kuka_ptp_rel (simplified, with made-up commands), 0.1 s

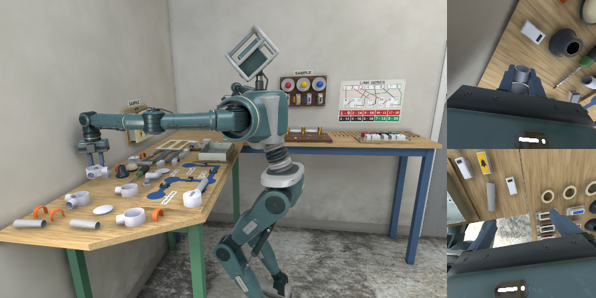R joints 120 90 -100 124 -80 104 -163, 325 -387 1001, 5 1 -100, 30 -95 0, 110. L joints 92 39 -93 34 -88 91 121, 599 458 922, 0 0 -100, -81 -59 0, 29. Torso joints 339. Base. Camera -371 1174 1277, 44 -86 -26, -90 -44 -4

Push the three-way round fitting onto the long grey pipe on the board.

L: PTP_REL {A1 0.68, A2 -0.12, A3 0.03, A4 -0.26, A5 -0.09, A6 0.69, A7 -0.15}
L: GRIP(0.2)
